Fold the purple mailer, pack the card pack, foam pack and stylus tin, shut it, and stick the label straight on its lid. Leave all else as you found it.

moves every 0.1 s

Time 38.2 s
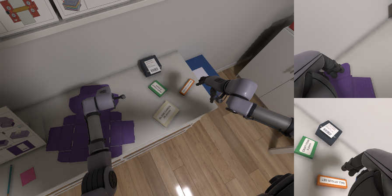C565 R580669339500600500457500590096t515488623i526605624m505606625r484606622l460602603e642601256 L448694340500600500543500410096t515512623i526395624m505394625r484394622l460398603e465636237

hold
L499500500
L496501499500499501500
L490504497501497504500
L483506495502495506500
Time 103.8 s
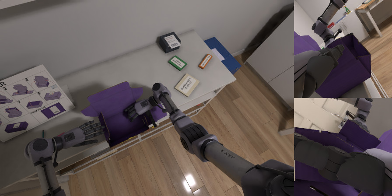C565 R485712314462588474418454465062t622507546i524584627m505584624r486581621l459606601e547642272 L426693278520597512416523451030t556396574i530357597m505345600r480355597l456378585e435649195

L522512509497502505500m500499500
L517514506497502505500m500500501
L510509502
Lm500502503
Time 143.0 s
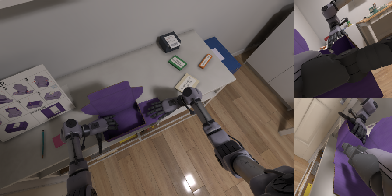C565 R527712321475597494406475478029t556604574i530643597m505653602r480645598l456620588e583649256 L448711294537593506418536456071t620503540i524419626m505416623r486417621l458387595e446645219

R522500472500518501500
R516501467500518501500
R515500466500518500500
R515500466500519500500
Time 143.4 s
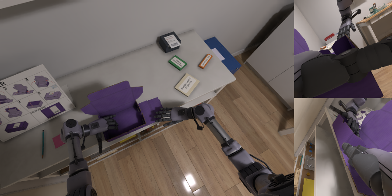C565 R537712307475597502403475507029t556604574i530643597m505653602r480645598l456620588e600647236 L448711294537592506418536456071t620504540i524419626m505416623r486417621l458387595e446645219

R514501466500519501500
R513504467500518501500
R512508470500517500500
R508518478501515500500
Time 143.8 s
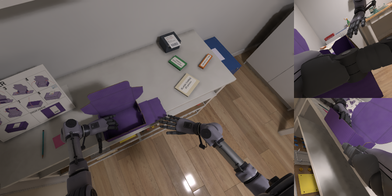C565 R543714293476597508409474534029t556604574i530643597m505653602r480645598l456620588e608641216 L448711294537592506418536456071t620503540i524419626m505416623r486417621l458387595e446645219

R503528489501510500500
R499527500500505500500
R497520507
R496510512500500499500
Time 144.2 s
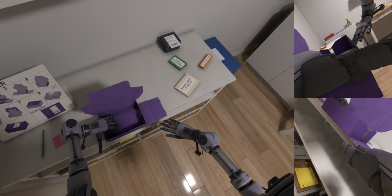C565 R543724292476596511413474543029t556604574i530643597m505653602r480645598l456620588e602644213 L448711294537593506418536456071t620504540i524419626m505416623r486417621l458387595e447645219

R494503515
R494499515
R495497513
R497498508
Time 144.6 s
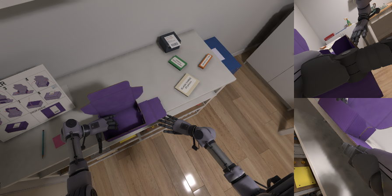C565 R540725298477597511413474542029t556604574i530643597m505653602r480644598l456620588e598647217 L448711294537593507418536456071t620504540i524419626m505416623r486417621l458387595e447645219

L502507498
hold
Rr500501499
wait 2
R501500501r500501498
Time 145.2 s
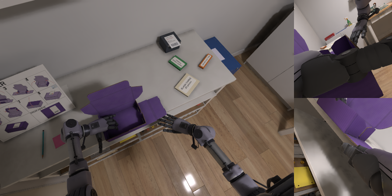C565 R540724299477597511413474542029t556604574i530643597m505653602r480645598l456620588e597647218 L448711294537593507418536456071t620503540i524419626m505416623r486417621l458387595e447645219

R501499502
hold
Rr500501499
Rr500500501
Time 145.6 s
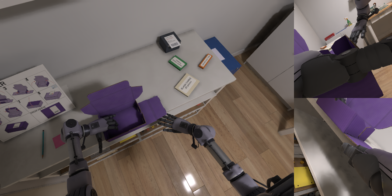C565 R540724299477597511413474542029t556604574i530643597m505653602r480645597l456620588e597647218 L448711294537593507418536456071t620504540i524419626m505416623r486417621l458387595e447645219

Rr500500501
R501497499
R501490499
R502486502500499500500r500501499
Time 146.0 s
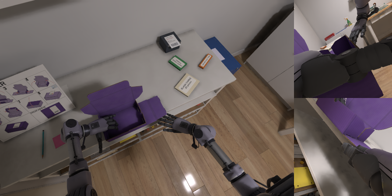C565 R540722299477597511413474542029t556604574i530643597m505653602r480645598l456620588e598646218 L448711294537593507418536456071t620504540i524419626m505416623r486417621l458387595e447645219

R503486507500496500500
R504488513500491500500
R506489520500486500500m500502498r500501498
R506490525500484501500
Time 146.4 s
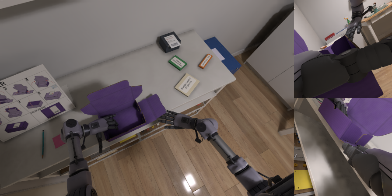C565 R541717304476597508408475531028t556604574i530643597m505651604r480645597l456620588e603645226 L448711294537593507418536456071t620503540i524419626m505415623r486417621l458387595e447645219

R503492527500484501500m500503496
R500494527500484500500r500501498
R498494527499484500500m500503496
R498494527499484501500
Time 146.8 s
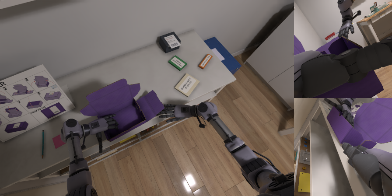C565 R542714316475597502403475507029t556604574i530643597m505652603r480643600l456620588e600646244 L448711295537593507418536455072t620504540i524419626m505414623r486417621l458387595e447645220

R497494527500484501500
R494490524500485500500
R490484516499487500500
R487481510499489500500
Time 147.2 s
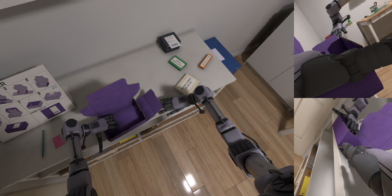C565 R539710326474597496405474485029t556604574i530643597m505653602r480643601l456620588e592645260 L448711295537593507418536455072t620503540i524419626m505414624r486417621l458387595e447645219

R485479506499490500500
R484480502500492500500
R483479500500494500500
R482481496499495500500
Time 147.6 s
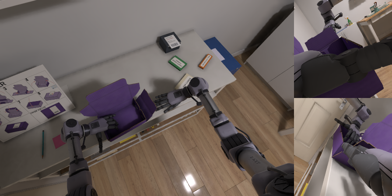C565 R532700328475597493407474473029t556604574i530643597m505653602r480643601l456620588e586645264 L448711295537593507418536455072t620504540i524419626m505414624r486417621l458387595e447645219

R481484493499496500500m500503497
R479486492500497500500
R479488491500498500500
R478490489500498500500
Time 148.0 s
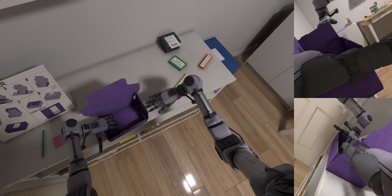C565 R524694326476597492408475469030t556604574i530643597m505655600r480643601l456620588e580647263 L448711295537593507418536455072t620503540i524419626m505414624r486417621l458387595e447645219

R477493488m500500499
R476497488500499499500
R477503488500499497500m500500499
R477508488501499496500m500501500
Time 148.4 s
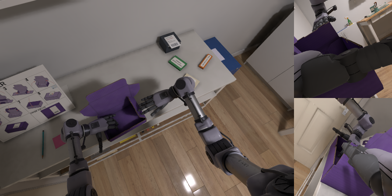C565 R513692321478597492409476467029t556604574i530643597m505654601r480643601l456620588e571650260 L448711295537593507418536455072t620504540i524419626m505414623r486417621l458387595e447645219

R479514488502498495500
R485514491502499495500
R494508495m500499501
Rm500498503
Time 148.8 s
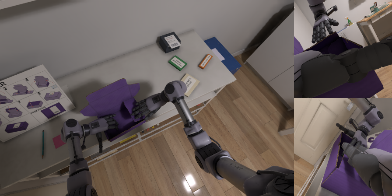C565 R506696318483598494408481465030t556604574i530643597m505655600r480643601l456620588e562651256 L448711295537593507418536455072t620504540i524419626m505414624r486416621l458387595e447645219

Rm500498502
R501502498500499499500m500498502
hold
R501501498500500499500
R502501499m500497503
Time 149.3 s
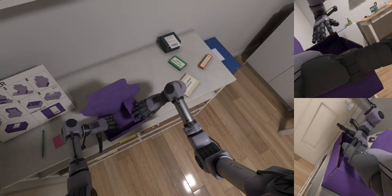C565 R506696317483598494408482465030t556604574i530643597m505656599r480643601l456620588e561651256 L448711295537593507418536455072t620503540i524419626m505414624r486416621l458387595e447645219

R509498502499500501500m500497504
R519493507498500504500m500496504
R525493510498500505500m500496504
R525495511498500505500m500497503
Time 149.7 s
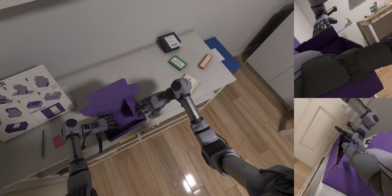C565 R512694320478597492409477465029t556604574i530643597m505653602r480643601l456620588e570650260 L448711295537593507418536455072t620504540i524419626m505414624r486417621l458387595e447645219

R524499510499500504500m500497503
R523503509499500502500
R522507508499500502500
R522507508499500502500m500499501
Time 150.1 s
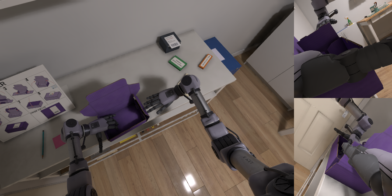C565 R522695325473596490410472466028t556604574i530643597m505650605r480643601l456620588e579647265 L448711295537593507418536455072t620503540i524419626m505414624r486416621l458387595e447645219

R523507509499500502500m500500501
R523505510499499504500
R521500510498499506500m500503497
R517494510497499508500
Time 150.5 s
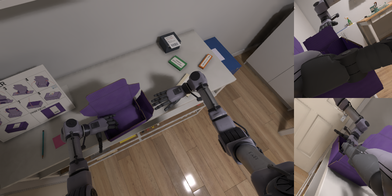C565 R530696329469594488412467466028t556604574i530643597m505650606r480643601l456621588e585642271 L448711295537593507418536455072t620504540i524419626m505414624r486416621l458387595e447645219

R510494507497499506500m500503497
R504498502
hold
R501501498500500500500
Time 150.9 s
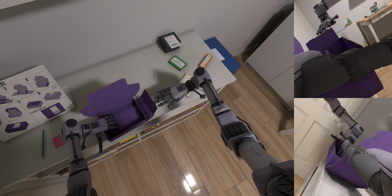C565 R533694332462591485415459466029t556604574i530643597m505654602r480643601l456621587e586640274 L448711295537593507418536455072t620504540i524419626m505414624r486416621l458387595e447645220

hold
Rr500501498l500501499
Rt507495503i500497504m500498501
Rt521474516i499490512m500493507r500497503
Rt518445535i497475522m500478517r501490508l501495505
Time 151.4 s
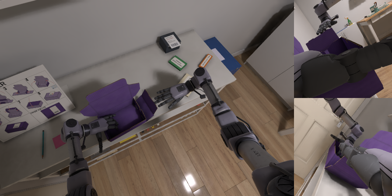C565 R533694332462591485415459466033t564597578i530640601m505651604r480640603l456621587e586640274 L448711295537593507418536455072t620503540i524419626m505414624r486416621l458387595e447645220

Rt489420545i496467523m500465520r502476515l503488511
Rt444410534i497475515m500466516r503473514l503487512
Rt447439516i499487506m500476507r502479508l503486511
Rt463468501i499495502m500484503r501489503l502492506
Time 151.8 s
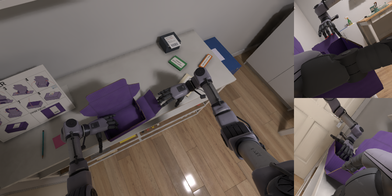C565 R534694332462591485415459466095t530501626i526607624m505614624r483610621l459607600e586640274 L448711295537593507418536455072t620504540i524419626m505414624r486417621l458387595e447645219

Rt485487497i500497501m500490501l501495503
Rt493494498i500499500m500497500
hold
Ri500499500m500499500
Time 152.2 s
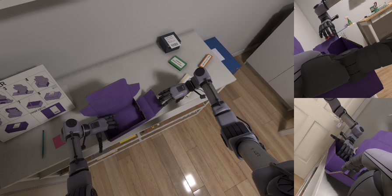C565 R533694332462591485415459466096t516488623i526604624m505606625r484606622l460602603e586640274 L448711295537593507418536455072t620503540i524419626m505414624r486416621l458387595e447645220

R496501500500499501500t499503501i499494501m500496500r500496500l501497502
R489501501499497502500t500507501i499491501m500492500r501493500l501495503
R484501501499497502500t500510501i499489500m500490500r501491500l502493504
R483501501499497502500t500511500i499489500m500490500r501490500l502492503
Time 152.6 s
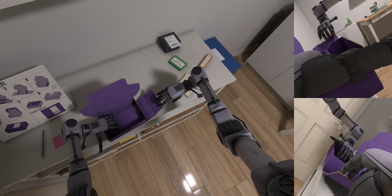C565 R529694332461590483417457464086t515495624i525595625m505598625r485599622l461597606e581640276 L448711295537593507418536455072t620504540i524419626m505414624r486416621l458387595e447645219

R484501501499497502500t500510500i499490500m500490500r501490500l502492503
R483501502499496502500t500510500i499490500m500489500r501489500l502493503
R483502502499496502500t500511500i499489500m500489500r501489500l502492502
R483501502498497502500t500511500i499490500m500489500r501489500l502491501
